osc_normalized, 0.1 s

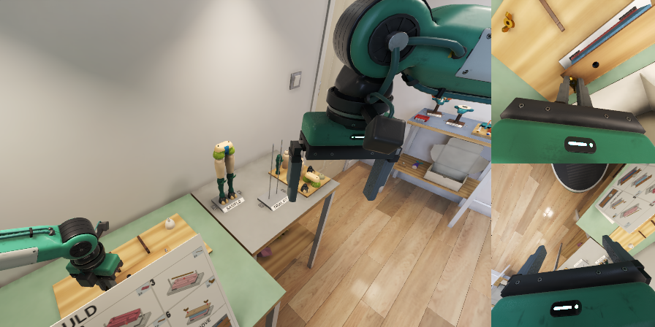R 400 -140 1247, 0 0 -100, 0 100 0, 110. L 480 374 837, -1 0 -100, -9 -100 0, 14. Base. Camera 143 -2 1479, 82 -2 -57, -3 -100 0

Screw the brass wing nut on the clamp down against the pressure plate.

[0.000, 0.000, 0.000, 0.000, 0.000, 0.000, -1.00, 0.000, 0.000, 0.000, 0.000, 0.000, 0.339, 0.16, 0.000, 0.000, 0.000]
